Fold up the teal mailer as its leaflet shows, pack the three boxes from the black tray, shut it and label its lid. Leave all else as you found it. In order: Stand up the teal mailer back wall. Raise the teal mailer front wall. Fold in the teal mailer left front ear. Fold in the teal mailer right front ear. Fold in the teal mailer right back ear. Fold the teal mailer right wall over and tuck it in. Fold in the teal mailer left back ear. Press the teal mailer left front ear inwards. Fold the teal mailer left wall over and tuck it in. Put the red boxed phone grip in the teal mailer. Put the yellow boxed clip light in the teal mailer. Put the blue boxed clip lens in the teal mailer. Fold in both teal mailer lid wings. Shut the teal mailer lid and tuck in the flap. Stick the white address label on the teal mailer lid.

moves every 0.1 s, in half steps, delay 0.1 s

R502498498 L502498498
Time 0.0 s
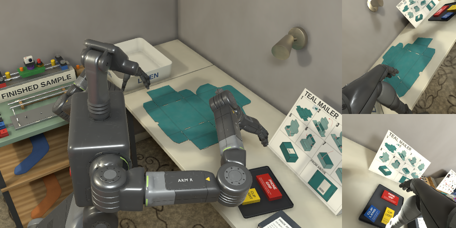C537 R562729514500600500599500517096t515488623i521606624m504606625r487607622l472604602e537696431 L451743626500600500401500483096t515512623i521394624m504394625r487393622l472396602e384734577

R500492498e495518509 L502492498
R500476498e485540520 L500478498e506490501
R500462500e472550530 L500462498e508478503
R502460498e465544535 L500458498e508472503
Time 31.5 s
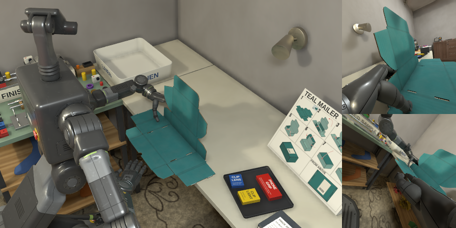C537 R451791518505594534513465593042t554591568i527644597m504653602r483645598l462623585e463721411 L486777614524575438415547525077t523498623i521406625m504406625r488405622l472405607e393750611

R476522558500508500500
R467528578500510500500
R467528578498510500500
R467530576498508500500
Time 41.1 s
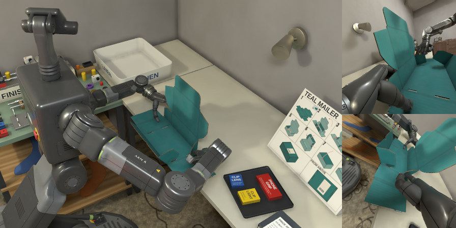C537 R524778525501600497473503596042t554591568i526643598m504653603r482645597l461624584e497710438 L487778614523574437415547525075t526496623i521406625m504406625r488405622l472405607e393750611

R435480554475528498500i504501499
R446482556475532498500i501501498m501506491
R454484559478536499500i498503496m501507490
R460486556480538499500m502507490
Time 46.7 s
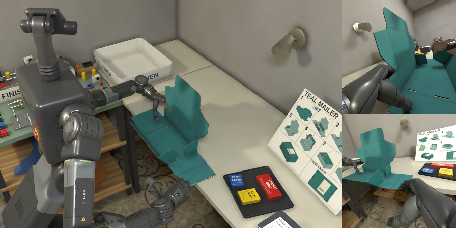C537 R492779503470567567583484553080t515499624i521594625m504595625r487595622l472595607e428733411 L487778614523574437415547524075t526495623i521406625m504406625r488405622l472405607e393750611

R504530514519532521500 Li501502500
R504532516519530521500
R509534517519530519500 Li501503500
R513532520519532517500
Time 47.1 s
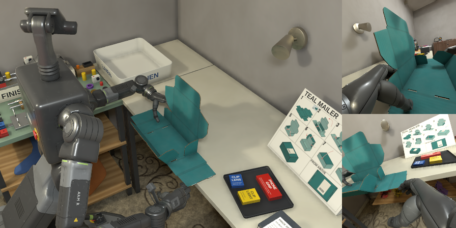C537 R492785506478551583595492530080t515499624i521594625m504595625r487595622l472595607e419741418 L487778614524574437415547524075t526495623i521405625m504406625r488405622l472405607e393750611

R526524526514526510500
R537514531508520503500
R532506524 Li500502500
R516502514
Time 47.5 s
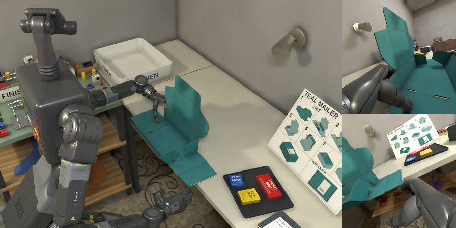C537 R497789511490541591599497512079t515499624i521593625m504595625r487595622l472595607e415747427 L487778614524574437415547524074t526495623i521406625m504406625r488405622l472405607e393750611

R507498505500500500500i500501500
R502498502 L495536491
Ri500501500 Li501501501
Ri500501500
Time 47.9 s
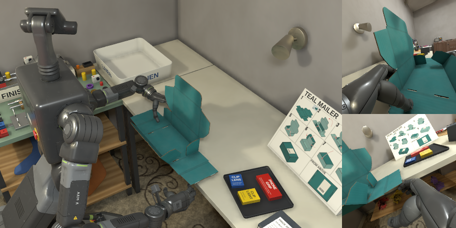C537 R499789512492540591599496511080t515499624i521594625m504595625r487595622l472595607e416749429 L487778614524574437415548524074t527495623i521406625m504406625r488405622l472405607e393750611

R504488499500494498500
R508462497499480496500
R514440496497466494500
R516430496497460494500i500499500e577466446
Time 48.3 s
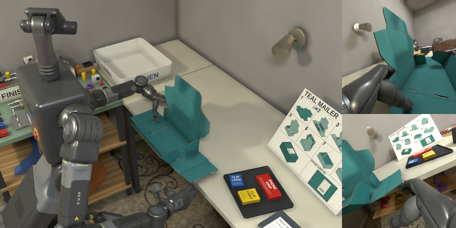C537 R499785512485541590598495518080t515499624i521595625m504595625r487595622l472595607e418748427 L487778614524574437415548524075t527495623i521405626m504406625r488405622l472405607e393750611

R512434500497460494500
R507438509499460492500
R504444514499460490500 Li502502500
R504446516499460490500i501501500
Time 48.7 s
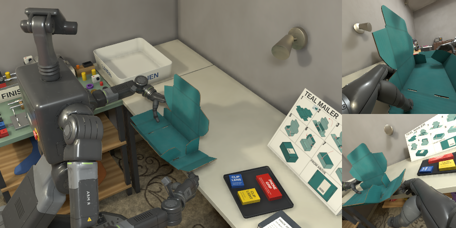C537 R500773512464543583589491544079t515499624i520593626m504595625r487595622l472595607e432742419 L487778614524574437415548524075t527495623i521406626m504406625r488405622l472405607e393750611

R501450522498462488500
R496450531496464484500 Li501501500
R488456542491468479500
R482466553488478471500
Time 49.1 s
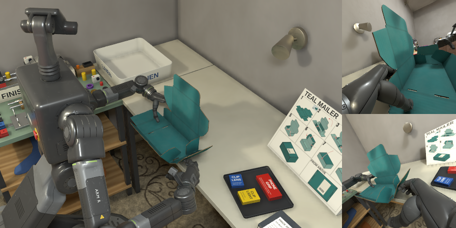C537 R499763515449549570574484565080t515499624i521594626m504595625r487595622l472595607e445739418 L487778614524574437415547524074t527495623i521406626m504406625r488405622l472405607e393750611

R476478558487490468500
R472484559487500464500i501501499 Li501500500
R470490557486504462500
R468494555488508461500
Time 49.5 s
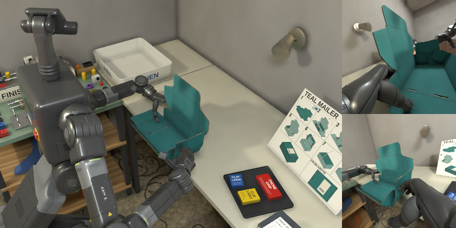C537 R495759525458566562566475571080t515499624i521594625m504595625r487595622l472595607e452737418 L487778614524574437415547524075t527495623i521406625m504406625r488405622l472405607e393750611

R467498553491512463500
R467500549493516465500 Li500501500
R470504541493520467500i500501501
R471508535493524467500
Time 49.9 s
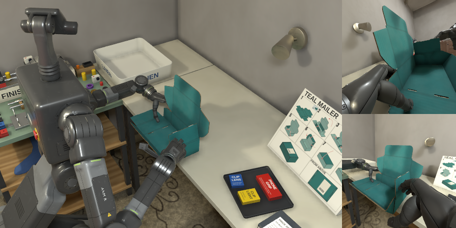C537 R489759535480577560564464568080t515499624i521595625m504595625r487595622l472595607e449740420 L487778614523574437415547524075t527495623i521406625m504406625r488405622l472405607e393750611

R474512532493526467500
R474516530491526469500
R476520528488528471500 Li501501500
R478524528484528474500e371526588
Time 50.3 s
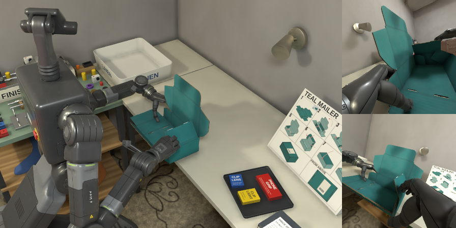C537 R485761540507581558566452558080t515499624i520595625m504595625r487595622l472595607e428752432 L487778614524574437415547524075t527495623i521406625m504406625r488405622l472405607e393750611

R483522523485522480500i502499500e401512569
R490514514490512487500e447502536
R497510507
Ri502497500
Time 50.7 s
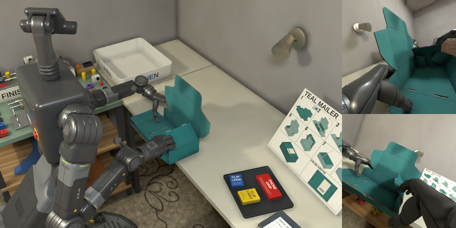C537 R482764543525582551568448552081t515499624i521596625m504595625r487595622l472595607e408756446 L487778614524574437415547524075t527495623i521405625m504406625r488405622l472405607e393750611

hold
R503506504t500502500i501496500m500497500r500498500
R511506508496498503500t500505500i500492501m500495500r500493500l500496502e528506498 Li501502501
R523504517494496503500m500495500r500495500l500492502e552512498
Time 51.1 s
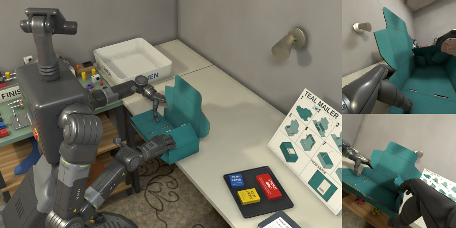C537 R482764543525582551568447552079t515500624i521595625m504593625r487593622l472595607e408756446 L487778614524574437415547524075t527495623i521405625m504406625r488405622l472405607e393750611

R531504520492496503500t500505500i500493500m500495500r500495500l500492502e561516505
R533504521492496503500t500505500i500495500m500495500r500496500e557516516
R533502521492498501500t499500500i500495500m500495500r500496500e548516521 Li501503500
R534500523492498501500t501519499i500490500m500496500r500496500l500498500
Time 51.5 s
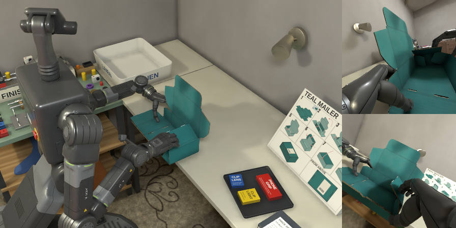C537 R487764546523584548567450555067t515505624i521588625m504587625r487587622l472587609e417758447 L487778614524574437415548524075t527495623i521405625m504406625r488405622l472405607e393750611

R528504526486500502500t503541493i500480499m500491499e545514532
R522508527480504501500t504551486i500475497m500489498e546512540
R512512529469510498500t503533490i500484498m500493499e547512546
R502514530463512497500t502520492i500482496m500486498r500495500l500496500e552512553
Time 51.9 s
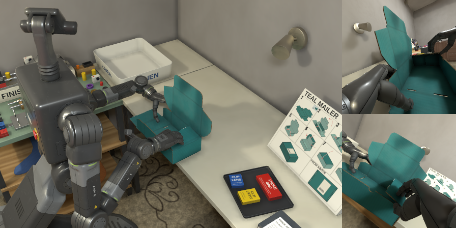C537 R492765550524589539568456558017t516541619i521569624m504576624r487584622l472585609e426761453 L487778614524574437415548524074t528495623i520406625m504406625r488405622l472405607e393750611

R496516531459512498500t501502500i500492499m500491500r500490500l500490500e565510557 L495536491
R496522531458508502500t501494503i500499500m500495501r500486500l500486500e577504559 Li502502501
R497530533456504506500t502487505i500507502m500502502r500489500e587496558
R495540533455498509500t502485505i500509502m500504502e591488557 L497538490
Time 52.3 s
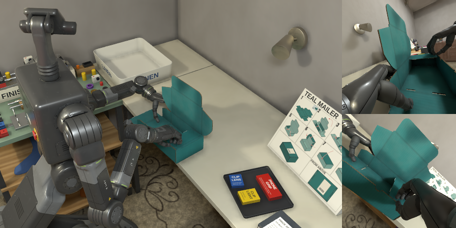C537 R491766553527595514572470563009t513540619i521561623m504567623r487572622l472573609e438763464 L486778614525574437416548524073t527494623i520406625m504406625r488405622l472405607e393750611

R500542524457494512500t501494502i500502501m500499501r500495500l500496500e586484546
R501542510460488516500t500489502i500506501m500504501r500501501l500502501e564484535 Li502502500
R506530497472478518500t500490501i500506500r500507500l500507500 Lt484518497
R504518489486468516500t500486501i500512500m500510500r501512501l500512500
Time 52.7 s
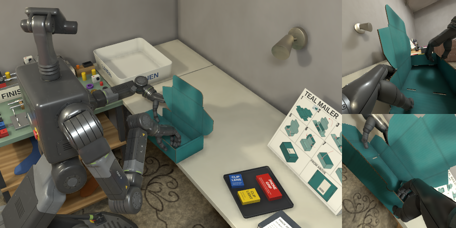C537 R490773557520597488570494571029t515526624i521569625m504571625r487567621l472571610e454760474 L487778615524574437415548523074t529494623i521405625m504406625r488405622l472405607e393750611

R506506489496474511500t500486500i500513500m500512500r501519500l501514499
R505502493499486506500t500489500r500521499 L494536489
Rr500517499l500506500
Rr499510499 Li502503501
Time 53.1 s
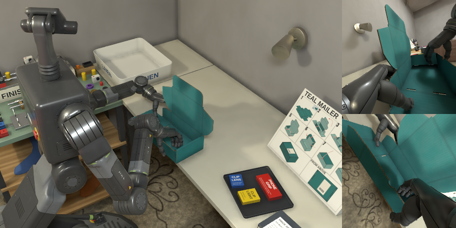C537 R490774555516598487559501581057t515511624i521583625m504583625r488588621l473586609e459759471 L487778614524574437415548523074t529494623i521405625m504406625r488405622l472405607e393750611

Rr499504500
Rr499500500
R503502495500492502500r499498501
R504502487505478505500r499496501 Li501503500
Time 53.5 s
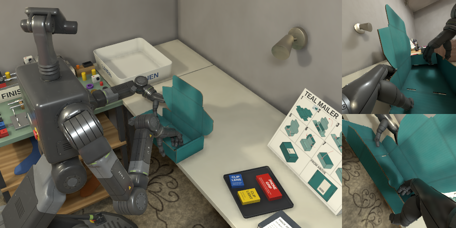C537 R490774555516598487559501581060t515509624i521584625m504584625r488594620l472587609e459759471 L487778615524574437415548523074t529494623i521405626m504406625r488405622l472405607e393750611

R503502481505466509500r499494501
R501500478504460512500r499492501 Li501504500
R501500478502458512500r499492501
R503500479502458512500r499492500
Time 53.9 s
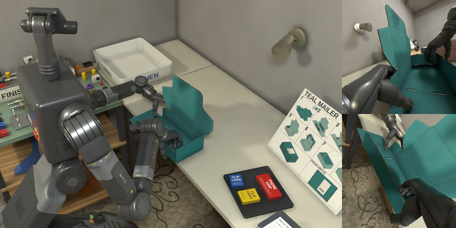C537 R490774552513599493539501592060t515509624i521584625m504584625r487590621l472587609e462756463 L487778615524574437415548524073t529494623i521406625m504406625r488405622l472405607e393750611

R508500483499458510500r500493500 Li501503501
R514500486499458510500r500494500
R519500489499458510500r500495500
R521500491499458508500r500495500
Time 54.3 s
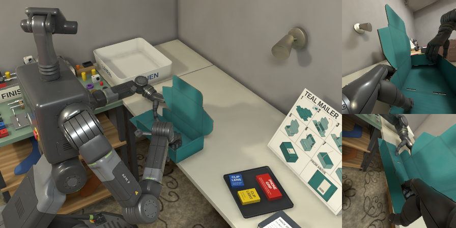C537 R491774549509600496512503599060t515509624i521584625m504584625r487585622l472587609e469751456 L487778615524574437415548524074t529494623i521405625m504406625r488405622l472405607e393750611

R518500495499466506500
R512500498r500497500
Rr500498500
Rr500499500
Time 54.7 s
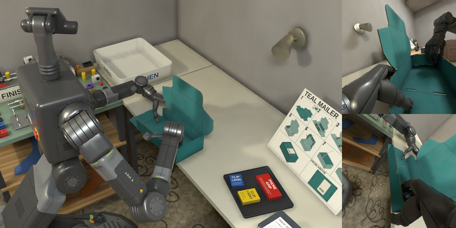C537 R493774548506600497493503600060t515509624i521584625m504584625r487583622l472587609e475747454 L487778615524574437416548524074t529494623i521406626m504406625r488405622l472405607e393750611

hold
R507502503498498502500t500504500i500496500m500496500l500497500
R523502505498484502500t500505500i500495500m500495500r500499500l500496500 Li501504500
R540502510499470504500t500505500i500495500m500495500r499500500l500496500
R550500511499460504500t500505500i500495500m500495500l500496500
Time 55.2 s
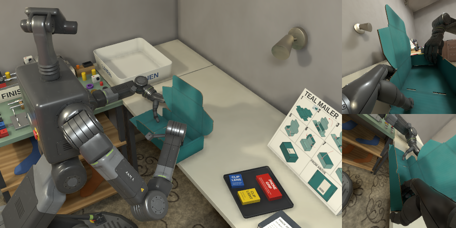C537 R496774548505600497487504599052t515513624i521580625m504580626r488583622l472584610e477746455 L487778614524574437416548524073t529494623i521406625m504406625r488405622l472405607e393750611

R550498513499458504500t500504500i500495500m500499500l500496500
R550498513499460504500t500504500i500495500
R548498513500462500500t500504500i500495500r501500500l500497500
R542500512507468491500t500504500i501500500l500497500
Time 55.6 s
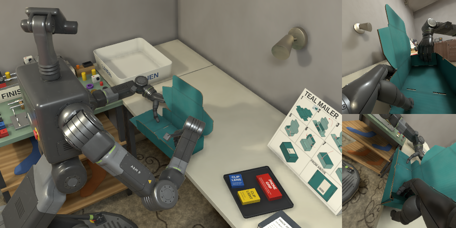C537 R505774551503600498461504592045t515517624i521575625m505580626r487583622l472579610e485741462 L487778614524574437415548524073t529494623i521406625m504406625r488405622l472405607e393750611

R534502511515474480500t500504500l500496500 Li501503501
R527504508522482472500t500504500l500496500
R521504507524488470500t500504500i499499500l500496500
R517504508526490468500i499499500l500496500
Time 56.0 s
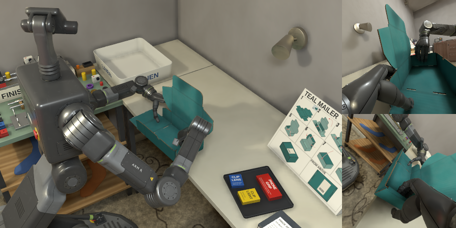C537 R511774553516598509446501584041t515522624i522578625m504579626r488583622l472575610e487739463 L487778614524574437415548524073t529494623i521406625m504406625r488405622l472405607e393750611

R517506506523490466500t500503500i499499500l500495500
R515506504523492466500t500503500i500499500l500495500
R515506504523492466500t500503500i500499500l501495500
R513506504523494466500t500503500i500499500l501494500
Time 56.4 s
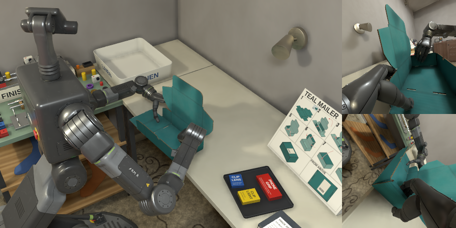C537 R514774555536590526441500581039t515526624i521580626m504579626r488583622l472569610e483742457 L487778615524574437416548524073t529494623i521406625m504406625r488405622l472405607e393750611

R513508504521494467500t499503500i500499500l500494500
R511508504521494465500t499503500i499500500l500494500
R512508502520496469500t500503500
R510504501513498480500t500503500i500500499l500500499
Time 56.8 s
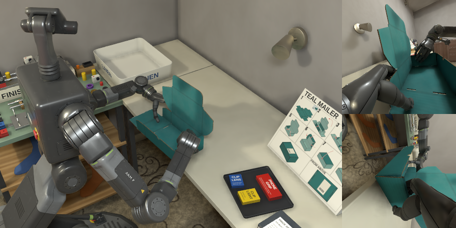C537 R517775556553574541438502578036t515529624i521582626m504579626r488583622l472563610e478744451 L487778615524574437416548524073t529494623i521406625m504406625r488405622l472405607e393750611

R506502501t500503500i501500500 Li500504501
R504502501500500498500t500503500
Rt500503500i500499500
Rt500503500i499500500 Li501504500
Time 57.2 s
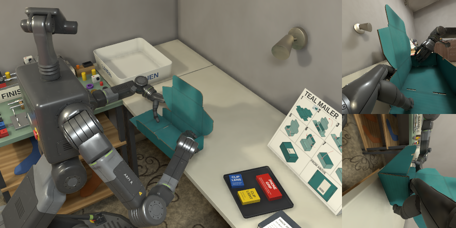C537 R518775556558569544437503578034t515533624i521585626m504580626r488583622l472563609e475745449 L487778614524574437416548524073t529494623i520406626m504406625r488405622l472405607e393750611

Rt500503500
Rt500503500
Rt500503500
Rt500503500i501500500 Li502503500
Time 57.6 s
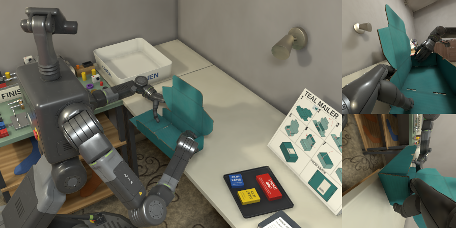C537 R518775556557569544437503578031t515536624i520585625m504580626r488583622l472563609e475745449 L487778614524574437416548524073t529494623i520406625m504406625r488405622l472405607e393750611

Rt500503500
Rt500503500
Rt500503500
Rt500503500
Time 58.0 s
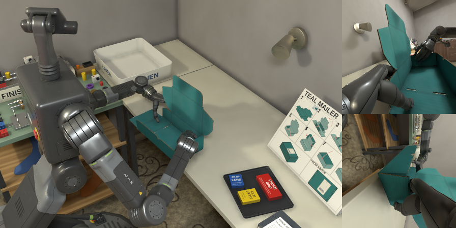C537 R518775556557569544437503578028t515540624i521586625m504580626r488583622l472563609e475745449 L487778614524574437415548524073t529494623i521406625m504406625r488405622l472405607e393750611

Rt500500499i500499500l500511501 Li502503501
Rt501513494i499491500m500495499r500498500l500516500
Rt504531482i499480498m500489497r500495500
Rt507543468i499470494m500484495r500492499 Li501503501
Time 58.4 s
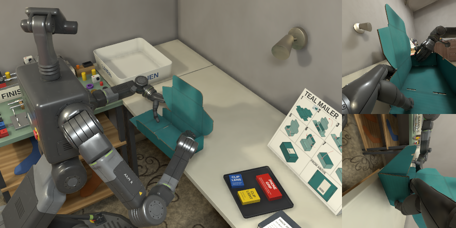C537 R518775556557569544437503578019t516546622i521583626m504578625r488582622l472575609e475745449 L487778614524574437415548524073t529494623i521406625m504406625r488405622l472405607e393750611

Rt507537472r500492499
Rt507533475i500481495m500488497r500493499
Rt507532474i500482495
Rt507535472i500479494m500486496r500494499l500495500
